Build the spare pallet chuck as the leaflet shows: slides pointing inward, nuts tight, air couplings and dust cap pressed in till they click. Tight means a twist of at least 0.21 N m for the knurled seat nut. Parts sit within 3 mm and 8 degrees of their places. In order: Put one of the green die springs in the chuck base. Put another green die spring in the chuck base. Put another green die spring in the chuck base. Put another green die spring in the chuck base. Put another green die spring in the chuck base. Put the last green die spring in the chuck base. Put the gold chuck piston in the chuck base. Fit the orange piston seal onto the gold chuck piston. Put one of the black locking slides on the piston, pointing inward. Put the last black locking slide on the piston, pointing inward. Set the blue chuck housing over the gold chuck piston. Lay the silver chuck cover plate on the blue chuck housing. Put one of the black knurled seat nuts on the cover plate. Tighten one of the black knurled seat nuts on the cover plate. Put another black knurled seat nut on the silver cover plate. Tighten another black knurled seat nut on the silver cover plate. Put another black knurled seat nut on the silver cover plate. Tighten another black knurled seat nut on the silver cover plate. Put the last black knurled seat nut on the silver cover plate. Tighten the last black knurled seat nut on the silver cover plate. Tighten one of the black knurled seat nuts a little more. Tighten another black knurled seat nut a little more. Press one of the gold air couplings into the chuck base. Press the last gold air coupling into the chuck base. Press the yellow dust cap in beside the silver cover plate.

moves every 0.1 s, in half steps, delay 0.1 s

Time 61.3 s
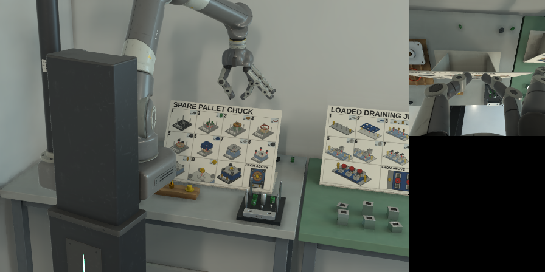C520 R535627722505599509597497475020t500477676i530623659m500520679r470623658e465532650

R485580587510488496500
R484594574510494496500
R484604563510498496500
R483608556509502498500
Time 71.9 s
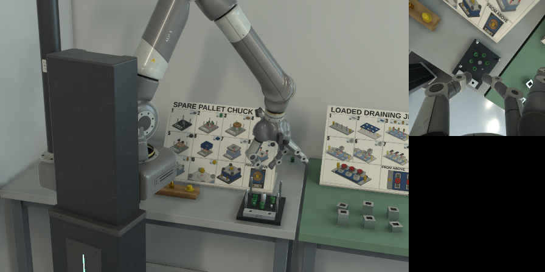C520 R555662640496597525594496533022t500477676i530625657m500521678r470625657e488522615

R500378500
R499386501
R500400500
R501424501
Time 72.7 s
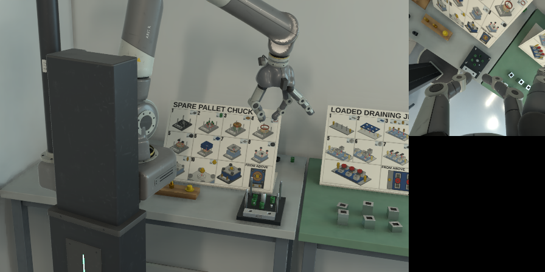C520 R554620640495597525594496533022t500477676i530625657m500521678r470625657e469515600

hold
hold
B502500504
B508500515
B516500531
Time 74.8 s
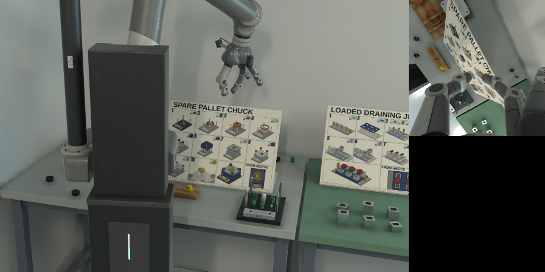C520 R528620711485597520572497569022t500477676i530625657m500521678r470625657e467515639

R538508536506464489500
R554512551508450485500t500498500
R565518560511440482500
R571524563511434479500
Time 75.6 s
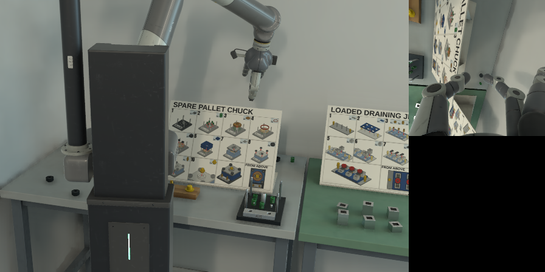C520 R551628731491597521500479598028t500474676i530625657m500524678r470625657e482525663

R563556545508438479500
R566564546507438478500
R566568543507440478500
R560568540507444480500
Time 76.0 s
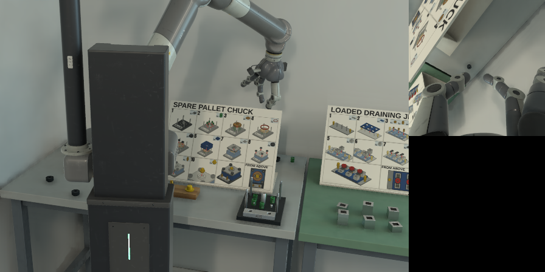C520 R566640741495597522451478585028t500474676i530625657m500524678r470625657e495535673

R556570535505452482500
R553572528505460482500
R543564520503468486500
R535556514503476489500
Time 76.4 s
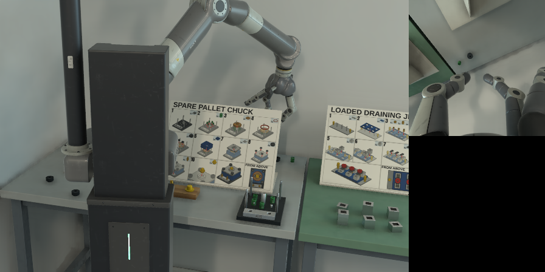C520 R579656748498597523421484559028t500474676i530625657m500524678r470625657e508547679

R534560510503482489500
R535572509503482489500
R538580506502484490500
R538584503503488492500e533556516
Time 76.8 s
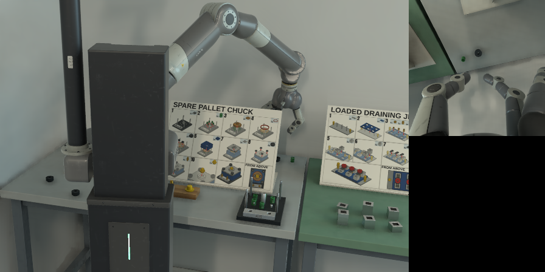C520 R587670751502597524411490545028t500474676i530625657m500524678r470625657e516556681

R538582500503490492500
R535576500502492493500
R527558500502496496500
R518538499
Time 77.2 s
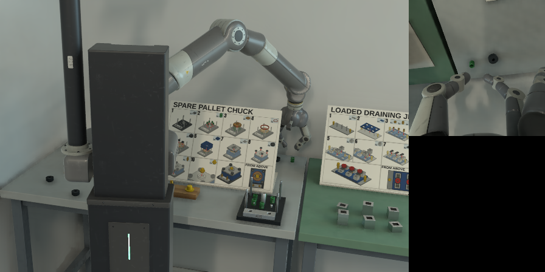C520 R595687751504597525407494537028t500474676i530625657m500524678r470625657e523570684

R507516499500500497500
hold
hold
hold
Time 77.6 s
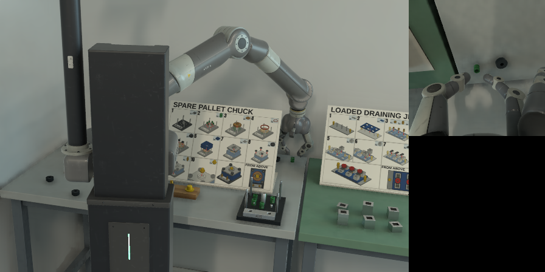C520 R597693751505597525407495536028t500474676i530625657m500524678r470625657e525574684

R499512499
R497526500503500500500
R497530500
R499526499
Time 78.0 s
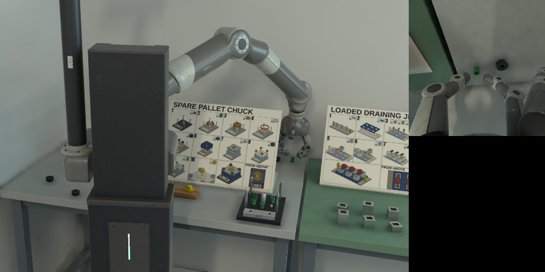C520 R597695751505596526407495536028t500474676i530625657m500524678r470625657e526575684

R500514500
R500504500
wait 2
Rt500504500m500495500
hold
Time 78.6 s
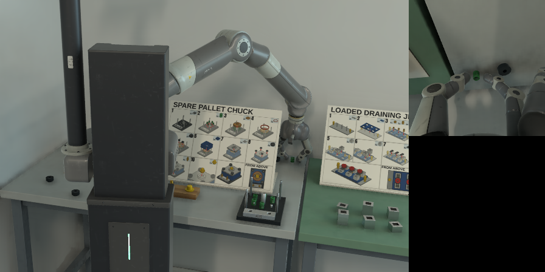C520 R597699751505596527407495536028t500474676i530625657m500524678r470625657e527577684

Rt500505500m500495500
Rt500505500m500495500
Rt500504500m500495500
Rt500504500m500495500
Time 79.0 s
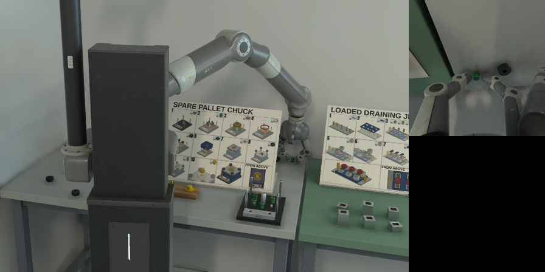C520 R597699751505596527407495536018t500478676i530625657m500519678r470625657e527577684

Rt500504500m500495500
Rt500501500m500498499
Rt500503499i500497502m500494498r500496504
Ri500494505m500494497r500493506
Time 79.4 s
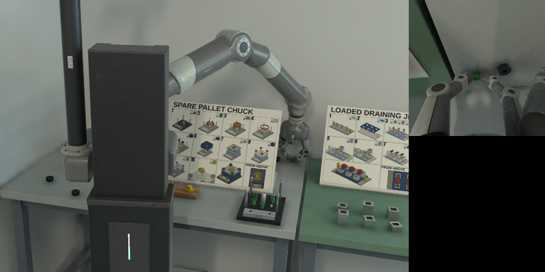C520 R597699751505596527407495536012t500481676i530625657m500516679r470625657e527577684

R500494500t500504499i500493506m500493498r500493506
R499484499i500492506r500492506
R501472486499504501500i500492506r500492506
R505462463500510506500r500492506
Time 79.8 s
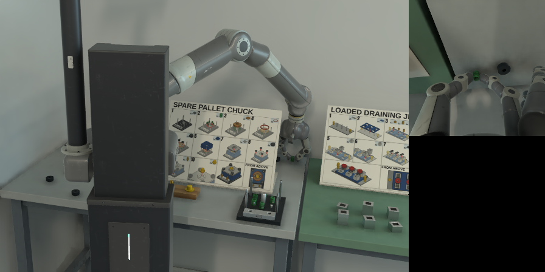C520 R597698751505596527407495536011t500481676i530619662m500515678r470618662e527576684

R507458437498520510500i500493505r500493505
R508458408498532515500
R506460394498542518500
R507462386496554520500e492450461
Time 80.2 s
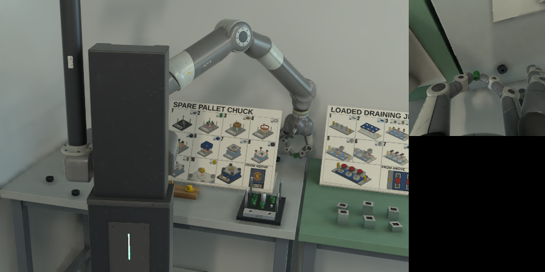C520 R598689738502597525414489550011t500481676i530609669m500515678r470609669e526566678

R500464387496566522500e487454471
R492468396496574525500e483460478
R486472405495582527500t500504498r500498501
R483476416495584527500
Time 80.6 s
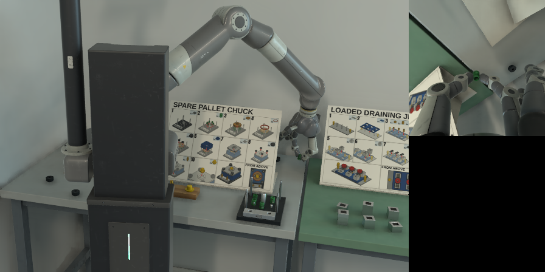C520 R597682716499597524443480580011t500481676i530608670m500515678r470609669e523555670

R479480430493584525500
R475484437492584524500r500498501
R473486444492582524500
R471486448492582524500
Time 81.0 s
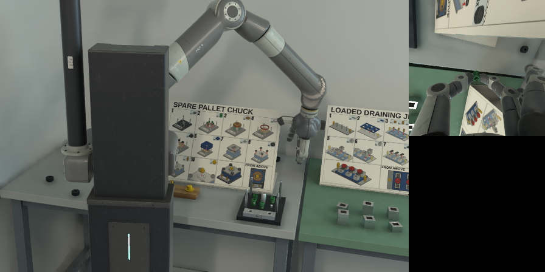C520 R592677697495597522515479597011t500481676i530608670m500515678r470606671e518549669

R471490448490584522500e476490519
R473490449490584522500e478494520
R472490452490584522500
R474490451490584522500
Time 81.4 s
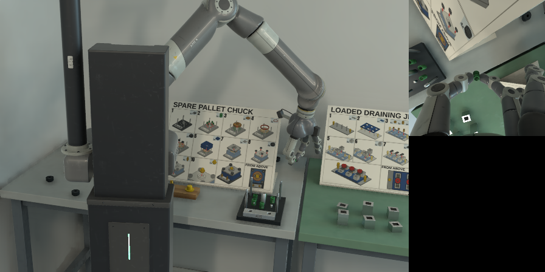C520 R586674686492598521573491568011t500481676i530608670m500515678r470605671e513546672

R477490451489582521500
R475492449488582522500
R475492452488584522500
R475492452488584519500e489508524
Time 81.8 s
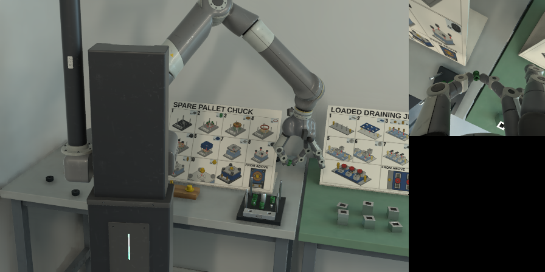C520 R581672676490598520598507518011t500481676i530608670m500515678r470605671e510545674

R475494452488582519500e489512526
R474494453486582521500
R474496453486584521500
R472500455485584519500
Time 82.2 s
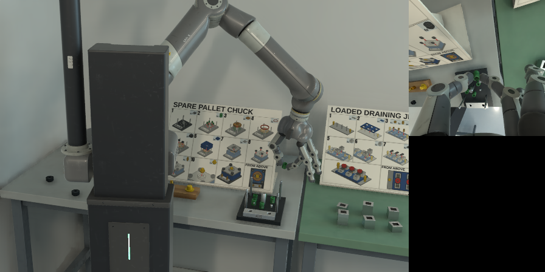C520 R574670664486597518582521447011t500481676i530608670m500515678r470605671e507547680

R472504458485582519500
R475508461485582519500
R476516459482582519500e510546537
R481524461482582519500e515558540
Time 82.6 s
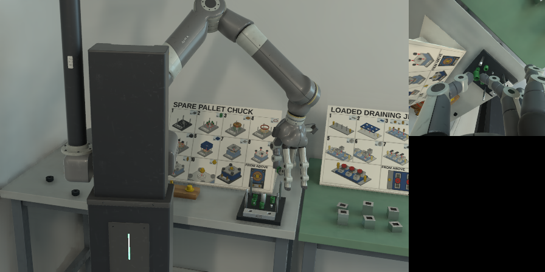C520 R568671655484597517530522407011t500481676i530608670m500515678r470605671e507552685

R482536465482582519500
R486544464481584518500
R492552467479578516500
R494558473482568513500
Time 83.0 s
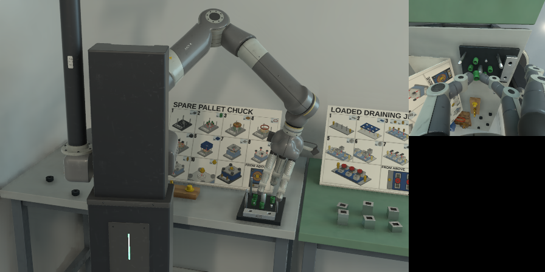C520 R564678646480597515465508407011t500481676i530608670m500515678r470605671e511566693

R497556481488548511500
R499542490494524505500
R500524497
R499508501499500499500
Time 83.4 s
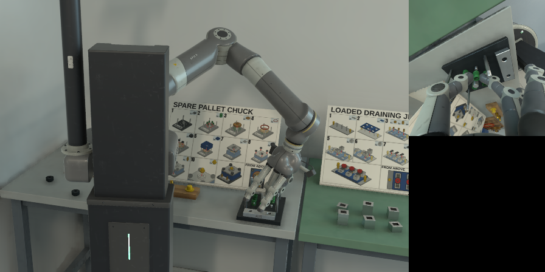C520 R563689642477596514434495425011t500481676i530608670m500515678r470605671e517580696

hold
hold
hold
R497508500499500499500
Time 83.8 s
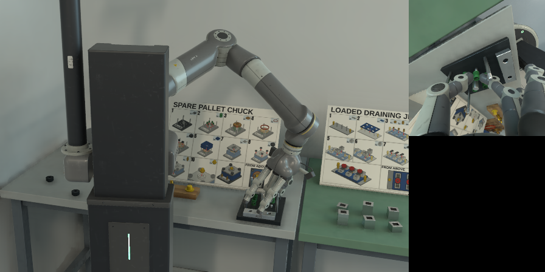C520 R563691642478596514433495426011t500481676i530608670m500515678r470605671e517581697

R494518500497502500500
R496520501
R499518501
R500510500
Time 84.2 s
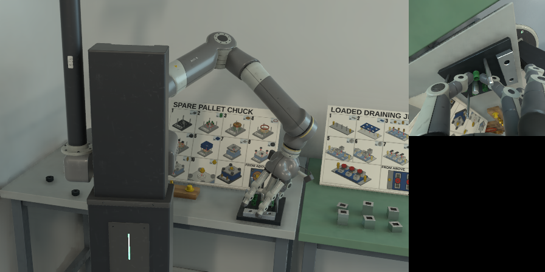C520 R562694642478597513432494427011t500481676i530608670m500515678r470605671e517583698

Rt500503499m500495498r500501499
R500500500i500501499r500502498
Rr500504498
Rt500502500m500496499r500503499
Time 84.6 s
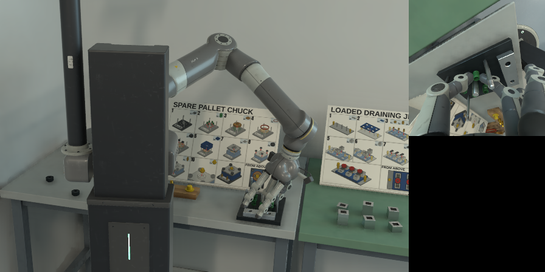C520 R562695642478597513432494427011t500481676i530608670m500515678r470606670e517584698

Rt500501500m500499500r500499501
Rt500499500i500499501m500501500r500496502
Rt500498500i500499501m500502500
Rt500496500m500503500
Rt500496500m500504500
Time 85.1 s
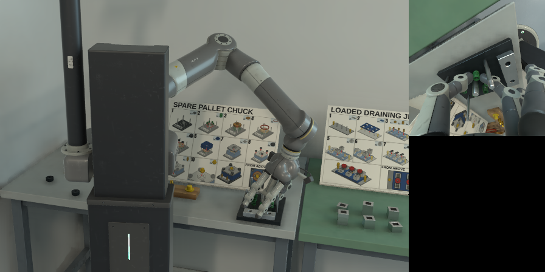C520 R562695642478597513432494427013t500480676i530608670m500516679r470605671e517584698

Rm500503500
Rt500497500
R500498500t500497500
R500492500t500497500
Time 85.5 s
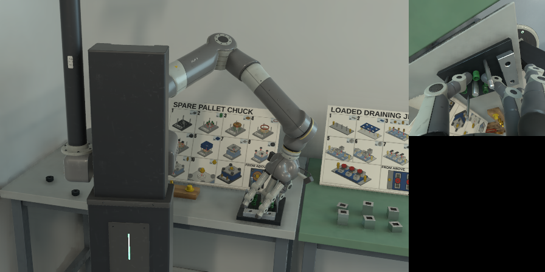C520 R562695642478597513432494427019t500477676i530608670m500520679r470605671e517584698

R500482500
R499466501t500499500
R497452500t500502500i500506496m500501500r500508495
R496434498i500511492r500513491e480458496
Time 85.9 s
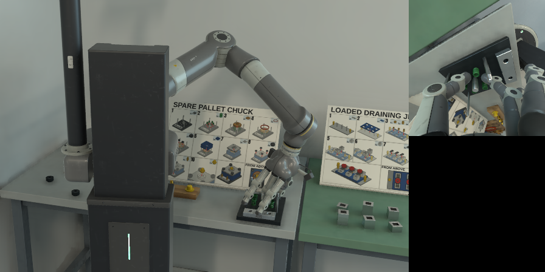C520 R562692642478597513432494427022t500475676i530608670m500520679r470605671e516581698

R494422500i500513491r500514490e475452496
R499416501i500511491r500512491
R503418500i500507494r500508494
R504438499i500504496r500505496
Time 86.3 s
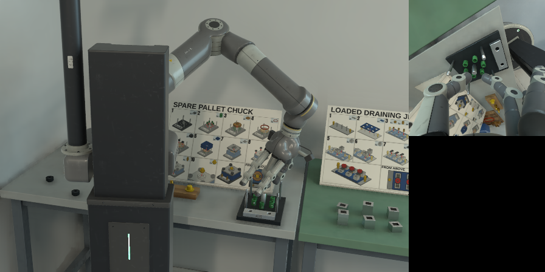C520 R562674642479597513432495427021t500477676i530620661m500521679r470619662e510570697

R504462499m500500499r500503498
R503484500
Ri500503497r500501499
R500500500
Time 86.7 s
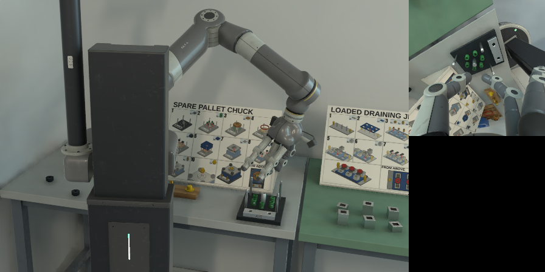C520 R562665642478597513432494427021t500477676i530620661m500521678r470625657e508564695

hold
Ri500503497
Ri500503497 B493500500
Ri500503497 B480500500
Ri500503497 B466500499
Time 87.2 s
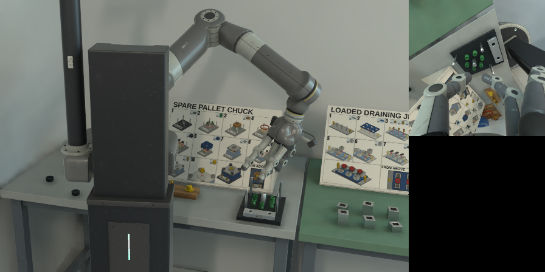C520 R562665642478597513432494427021t500477676i530618663m500521678r470625657e508564694

B454500498
B446500499
B442500499
Ri500506495 B440500499
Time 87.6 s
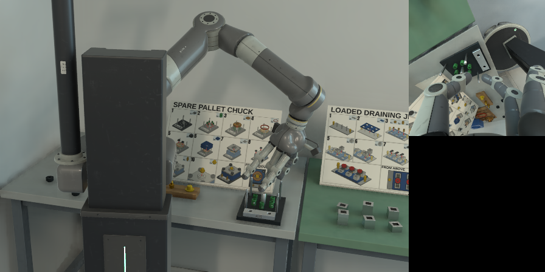C520 R562665623478597513432494427021t500477676i530616665m500521678r470625657e507564675

B442500499
B449500500
Ri500505496 B459500500
Ri500505496 B471500500
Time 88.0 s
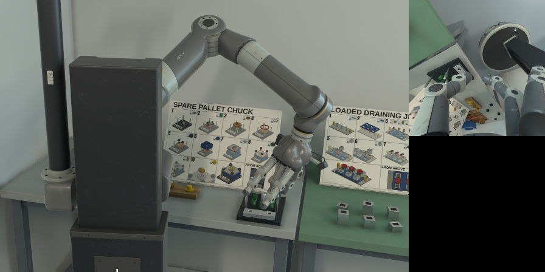C520 R561665597478597513432494427021t500477676i530618663m500521678r470625657e507564650

Ri500505496 B485500500
Ri500504496
Ri500503497
hold
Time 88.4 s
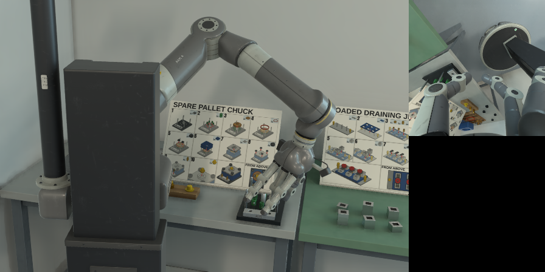C520 R561665589478597513432494427021t500477676i530622659m500521678r470625657e507564642

hold
R500500500t500499501m500501501 B500500500
Rt500488505i500495505m500512504
Rt500465508i500484513m500535507
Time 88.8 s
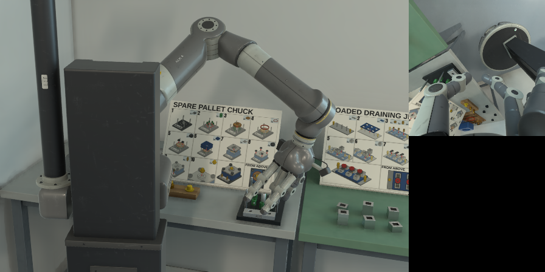C520 R561665590478597513432494427021t500477676i530624657m500521678r470625657e506564642

Rt500448504i500473518m500550503
Rt500442496i500473516m500551497
Rt500459493i500479510m500539493
Rt500477494m500524494
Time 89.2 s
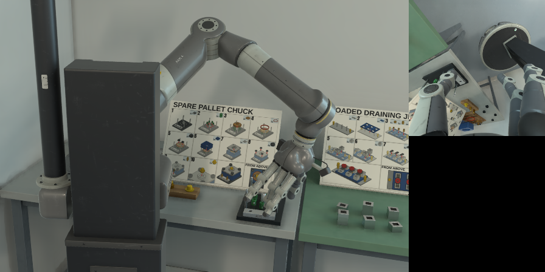C520 R561665590478597513432494427094t500442683i530606671m500559684r470625657e506564642

Rt500488496m500512497
hold
R497500503500498500500t500501499i500494501m500494500
R488500508501490499500t500510499i500487500m500487500
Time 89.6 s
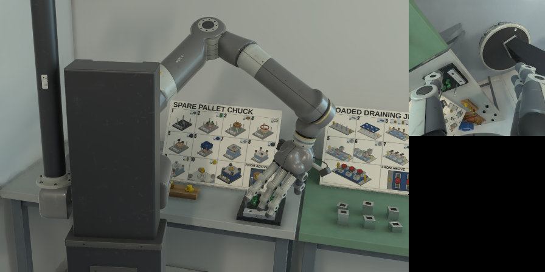C520 R561665590478597513432494427152t500409677i530591678m500591678r470625657e506564642

R478502517506480497500t500511499i500488500m500488500
R459504532509462495500t500510499i500489499m500489499
R440504547512444492500t500508500i500489500m500489500
R421506564513428488500t500507500i500488500m500488500
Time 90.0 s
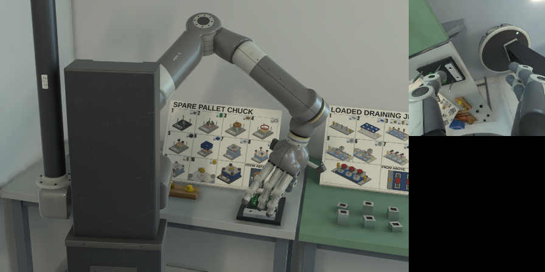C520 R556666594478597513445499416133t500420676i530577678m500576678r470625657e501560643

R410508571515418487500t500507500i500489500m500494500
R406508572515414487500t500507500i500495500m500495500
R406508572515412487500t500507500i500496500m500496500e392442479
R406508572515412489500i500499500m500499500e395446471
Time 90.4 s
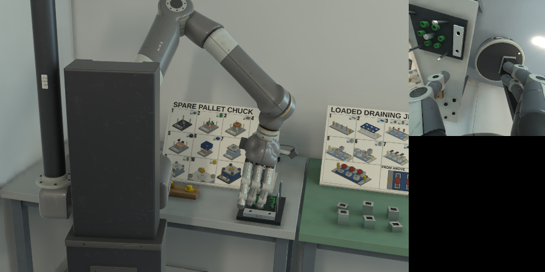C520 R537667609481598511503512401115t500428676i530565678m500566678r470625657e479547643

R406508575515414489500t500505501i500492501m500493501r500497502e403448459
R406508575513414488500t500501499i500499500m500498500r500501500
R405508573512412489500t500502500i500499500m500499500
R403508572513412491500t500511500i500493500m500492500r500498502
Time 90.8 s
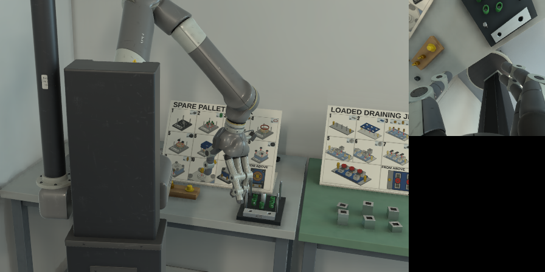C520 R517669625484598509566518427105t500433677i530560679m500561678r470623658e456535635

R406508572513414491500t500502500i500501500m500501500r500501500
R406508572510414491500i500502500
R405508573510412491500
R405508573512412492500e469486466
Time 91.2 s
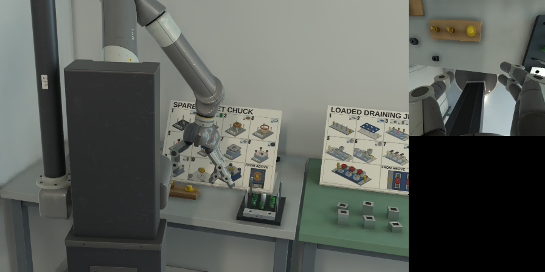C520 R496671642487599507598514486100t500437676i530560678m500560678r470624657e443528622

R406508572510412493500
R405510573509412492500
R405510573509412492500
R405508573510412493500
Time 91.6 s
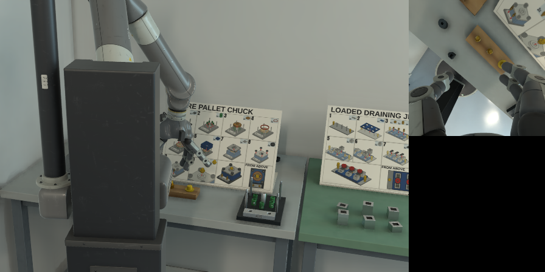C520 R475673658489599505585506553103t500435676i530562678m500562678r470625656e436526617

R406508572509412495500e471512510
R406510572506412495500e467518517
R405510573506412495500e471522518
R406510575506412495500e474524521
